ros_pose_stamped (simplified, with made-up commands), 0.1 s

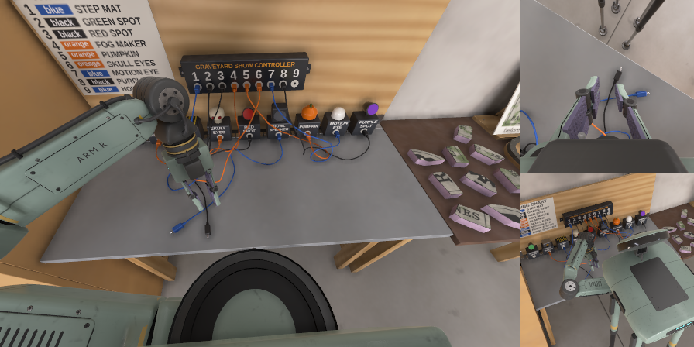R 490 111 115, -23 -12 -96, -50 87 1, 26. Base. Head -4 52. Camera 231 -5 542, 61 -4 -79, -7 -100 0
pose: {position: {x: 0.4902, y: 0.1111, z: 0.1150}, orientation: {x: 0.255, y: -0.958, z: 0.029, w: 0.129}}
gripper: {position: 0.0263}
base: {forward: 0.0000, left: 0.0000, turn_left: 0.000}
head: {pan: -0.066, tilt: 0.911}

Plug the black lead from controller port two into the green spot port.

pose: {position: {x: 0.4728, y: 0.1282, z: 0.0879}, orientation: {x: 0.168, y: -0.977, z: 0.017, w: 0.131}}
head: {pan: -0.064, tilt: 0.911}
